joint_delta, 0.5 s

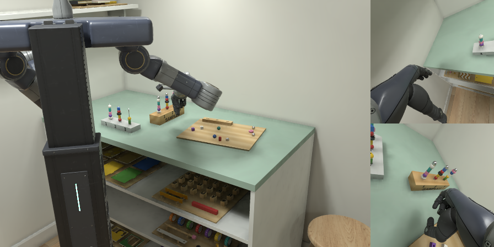R joints 88 58 -94 91 54 -48 6, 488 -409 86, 3 -1 -100, 100 1 3, 12, tips 17 28 107, 17 66 108, 6 43 74, -10 40 66, -21 39 60. L joints -44 41 52 112 -24 -98 -24, 495 182 218, 0 0 -100, -100 0 0, 96, tips 15 12 123, 21 -106 124, 4 -106 125, -13 -107 122, -28 -104 102. Torso joints 633. Base. Camera -1185 -183 683, 92 -15 -36, -17 -99 -2

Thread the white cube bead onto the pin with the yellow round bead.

R544520526329732539192501t500500500i500500500m500500501r500500501l500500500 L501501500500500500499500 B500500500
